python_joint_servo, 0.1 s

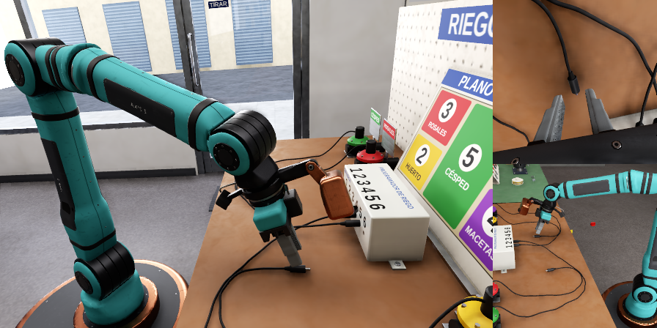R joints 33 -3 110 10 55 -29, 597 -314 47, 34 -5 -94, 15 99 0, 30. Camera 531 -771 425, -1 92 -40, 100 -2 -8
arm.servo_j([0.583, -0.058, 1.925, 0.180, 0.960, -0.512])
arm.gripper.move(0.030)

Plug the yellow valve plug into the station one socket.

arm.servo_j([0.578, -0.047, 1.959, 0.175, 0.913, -0.502])
